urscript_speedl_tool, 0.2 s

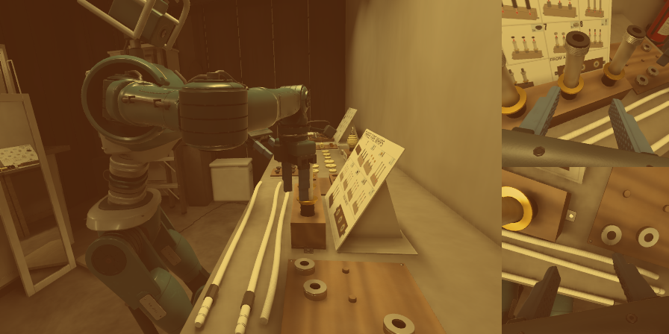R 90 215 652, 0 100 0, 36 1 -93, 64. L 68 172 929, 62 53 -58, -69 0 -73, 60. Base. Camera 388, -2 23 97, 100 7 0

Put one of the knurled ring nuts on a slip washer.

speedl(in_tool([-0.024, 0.067, 0.133, 0.00, 0.02, -0.09]), a=5) # right
rq_move(106) # right
speedl(in_tool([0.031, 0.106, 0.116, -0.14, 0.36, 0.09]), a=5) # left
rq_move(115) # left
set_base([0.000, 0.000, 0.00])
